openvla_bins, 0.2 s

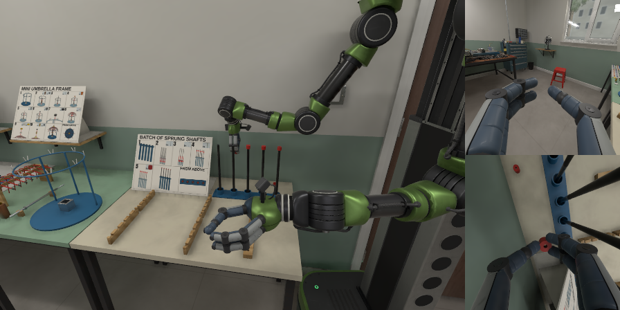R 20 -27 1145, 9 94 33, -30 35 -89, 9, tips 0 -11 145, 12 14 147, -12 15 146. L -33 155 447, -87 28 -40, -48 -31 82, 16, tips 0 17 146, 12 -16 147, -12 -16 146. Base. Camera 1364, -2 -92 -40

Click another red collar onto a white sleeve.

126 104 107 129 92 106 0 128 128 128 128 128 128 128 128 128 128 128 128 128 128 128 33 128 128 128 128 128 128 128 128 128 128 128 128
